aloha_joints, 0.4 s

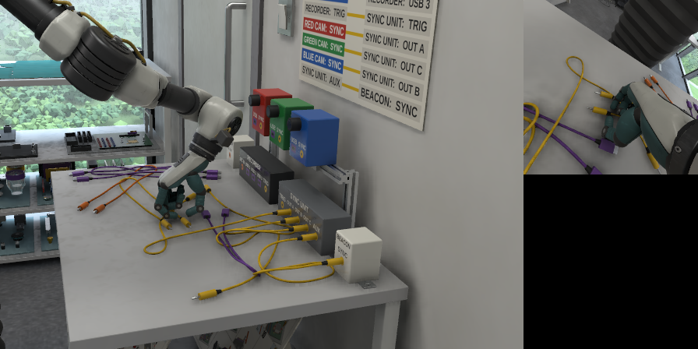R joints -9 52 71 76 -98 -131, 171 -539 5, -9 -12 -99, -45 89 -7, 7, tips 18 31 106, 18 63 108, 6 43 74, -10 40 66, -22 39 60. Torso joints 453. Base. Camera -955 -890 494, 94 16 -31, 17 -98 3
[-0.152, 0.916, 1.247, 1.318, -1.714, -2.293, 0.07, 0.018, 0.031, 0.106, 0.018, 0.063, 0.108, 0.006, 0.043, 0.074, -0.010, 0.040, 0.066, -0.022, 0.039, 0.060, 0.453, 0.000, 0.000, 0.000]

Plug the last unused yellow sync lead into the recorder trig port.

[-0.120, 0.881, 1.198, 1.271, -1.717, -2.325, 0.07, 0.018, 0.032, 0.107, 0.018, 0.062, 0.108, 0.006, 0.043, 0.075, -0.010, 0.040, 0.066, -0.021, 0.039, 0.059, 0.453, 0.000, 0.000, 0.000]
